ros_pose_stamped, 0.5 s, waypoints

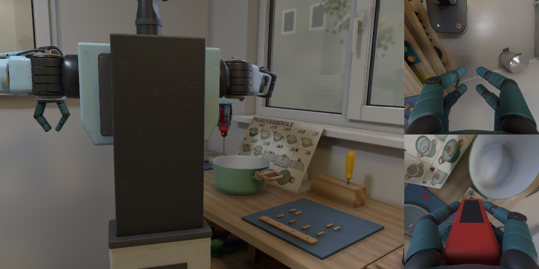R 579 -382 260, -1 0 -100, -86 50 1, 35, tips 19 -26 130, 19 26 131, -19 25 131, -19 -26 131. L 355 280 291, 0 0 -100, -1 100 0, 16, tips 19 16 131, 19 -16 131, -19 -16 131, -19 16 131. Base. Camera -795 90 446, 95 -26 -16, -26 -97 1
right_pose: {position: {x: 0.5785, y: -0.3818, z: 0.2597}, orientation: {x: 0.498, y: -0.867, z: -0.004, w: 0.006}}
right_gripper: {position: 0.0352}
right_thumb: {thumb_x: 0.0190, thumb_y: -0.0257, thumb_z: 0.1303}
right_index: {index_x: 0.0186, index_y: 0.0258, index_z: 0.1306}
right_middle: {middle_x: -0.0186, middle_y: 0.0250, middle_z: 0.1307}
right_ring: {ring_x: -0.0186, ring_y: -0.0258, ring_z: 0.1307}
left_pose: {position: {x: 0.3552, y: 0.2800, z: 0.2909}, orientation: {x: -0.004, y: 1.000, z: -0.002, w: 0.001}}
left_gripper: {position: 0.0161}
left_thumb: {thumb_x: 0.0186, thumb_y: 0.0160, thumb_z: 0.1312}
left_index: {index_x: 0.0186, index_y: -0.0163, index_z: 0.1310}
left_middle: {middle_x: -0.0186, middle_y: -0.0161, middle_z: 0.1312}
left_ring: {ring_x: -0.0186, ring_y: 0.0161, ring_z: 0.1313}
base: {forward: 0.0000, left: 0.0000, turn_left: 0.000}

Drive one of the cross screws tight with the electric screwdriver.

right_pose: {position: {x: 0.5780, y: -0.3808, z: 0.2551}, orientation: {x: 0.498, y: -0.867, z: -0.004, w: 0.005}}
right_gripper: {position: 0.0208}
right_thumb: {thumb_x: 0.0180, thumb_y: -0.0018, thumb_z: 0.1213}
right_index: {index_x: 0.0196, index_y: -0.0101, index_z: 0.1127}
right_middle: {middle_x: -0.0176, middle_y: -0.0090, middle_z: 0.1147}
right_ring: {ring_x: -0.0176, ring_y: 0.0092, ring_z: 0.1147}
left_pose: {position: {x: 0.3549, y: 0.2801, z: 0.2910}, orientation: {x: -0.004, y: 1.000, z: -0.002, w: 0.001}}
left_gripper: {position: 0.0167}
left_thumb: {thumb_x: 0.0186, thumb_y: 0.0165, thumb_z: 0.1316}
left_index: {index_x: 0.0186, index_y: -0.0166, index_z: 0.1312}
left_middle: {middle_x: -0.0186, middle_y: -0.0160, middle_z: 0.1308}
left_ring: {ring_x: -0.0186, ring_y: 0.0150, ring_z: 0.1306}
base: {forward: -0.0001, left: -0.0002, turn_left: 0.001}
